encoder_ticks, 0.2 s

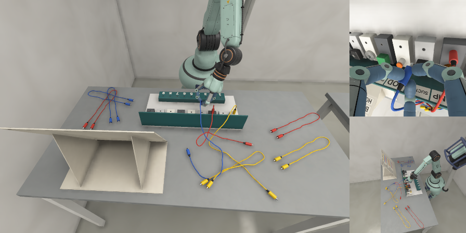R joints 2 6 129 -45 36 -11, 365 -114 113, 12 -42 -90, 70 68 -22, 13, tips 0 -14 133, 15 8 141, -9 10 132. Torso joints 255. Base. Camera 950 -306 688, -67 6 -74, 11 99 -2
2065,2122,3520,1540,2457,1923,13,0,-14,133,15,8,141,-9,10,132,255,0,0,2048

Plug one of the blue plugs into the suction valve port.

2058,2157,3539,1479,2422,2012,0,0,-9,129,8,2,137,-5,3,129,255,0,0,2048
